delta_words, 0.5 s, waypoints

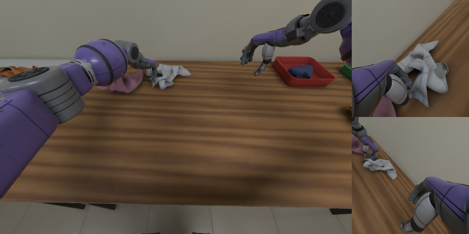R 260 262 433, -3 100 8, -37 -8 93, 50, tips 15 14 125, 21 79 126, 4 80 125, -12 81 122. L -117 421 570, 2 100 4, -37 4 -93, 0, tips 17 -45 122, 21 -58 125, 4 -53 123, -13 -51 122. Base. Head 0 52. Camera 436, 0 78 62, 100 0 0

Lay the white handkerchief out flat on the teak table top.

R right 0 open 1t500500500i500500500m500500500r500500500 L right 10 up 46 near 2 tipaway 3 cw 1 tipright 1t505466478i499527487m501509495r500501500 B500500500 E500500
